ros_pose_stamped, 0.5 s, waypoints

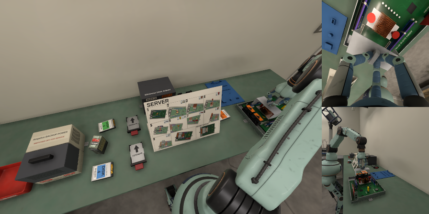R 298 -563 147, 1 0 -100, -100 -2 -1, 6, tips 0 -14 146, 5 8 143, -5 8 143. Base. Camera 43 189 695, 59 -17 -79, -27 -96 0
pose: {position: {x: 0.2982, y: -0.5630, z: 0.1471}, orientation: {x: -0.716, y: 0.698, z: -0.003, w: 0.001}}
gripper: {position: 0.0057}
thumb: {thumb_x: 0.0000, thumb_y: -0.0141, thumb_z: 0.1459}
index: {index_x: 0.0050, index_y: 0.0076, index_z: 0.1433}
middle: {middle_x: -0.0055, middle_y: 0.0076, middle_z: 0.1434}
base: {forward: 0.0000, left: 0.0000, turn_left: 0.000}

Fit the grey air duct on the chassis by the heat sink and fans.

pose: {position: {x: 0.2988, y: -0.5632, z: 0.1335}, orientation: {x: -0.714, y: 0.700, z: -0.010, w: 0.005}}
gripper: {position: 0.0238}
thumb: {thumb_x: 0.0000, thumb_y: 0.0137, thumb_z: 0.1280}
index: {index_x: -0.0199, index_y: -0.0114, index_z: 0.1194}
middle: {middle_x: 0.0201, middle_y: -0.0115, middle_z: 0.1195}
base: {forward: 0.0001, left: 0.0002, turn_left: 0.000}
